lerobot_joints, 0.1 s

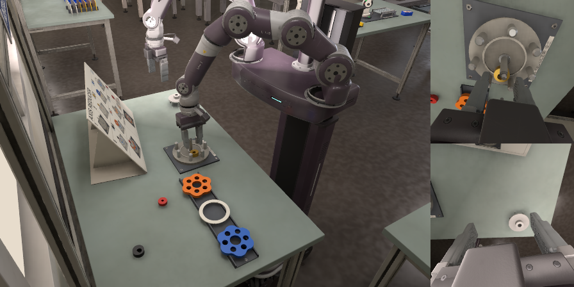R joints 43 19 26 104 0 31 -43, 322 -433 203, 0 0 -100, 0 -100 0, 94. L joints -46 53 18 81 -12 34 -43, 376 -102 75, 2 14 -99, -99 15 0, 44. Torso joints 801. Base. Camera 899 687 804, -49 -62 -61, -79 61 2
{"right_j1.pos": 42.9, "right_j2.pos": 18.8, "right_j3.pos": 26.3, "right_j4.pos": 104.1, "right_j5.pos": -0.1, "right_j6.pos": 30.8, "right_j7.pos": -42.8, "right_grip.pos": 100, "left_j1.pos": -45.9, "left_j2.pos": 52.8, "left_j3.pos": 18.3, "left_j4.pos": 80.7, "left_j5.pos": -11.7, "left_j6.pos": 33.6, "left_j7.pos": -42.6, "left_grip.pos": 46, "t1.pos": 801.4, "forward.pos": 0.0, "left.pos": 0.0, "turn_left.pos": 0.0}

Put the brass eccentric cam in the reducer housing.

{"right_j1.pos": 42.8, "right_j2.pos": 18.9, "right_j3.pos": 26.3, "right_j4.pos": 104.0, "right_j5.pos": -0.1, "right_j6.pos": 30.9, "right_j7.pos": -42.8, "right_grip.pos": 100, "left_j1.pos": -45.9, "left_j2.pos": 54.4, "left_j3.pos": 18.7, "left_j4.pos": 79.8, "left_j5.pos": -12.0, "left_j6.pos": 32.6, "left_j7.pos": -42.3, "left_grip.pos": 46, "t1.pos": 801.3, "forward.pos": 0.2, "left.pos": 0.1, "turn_left.pos": 0.0}
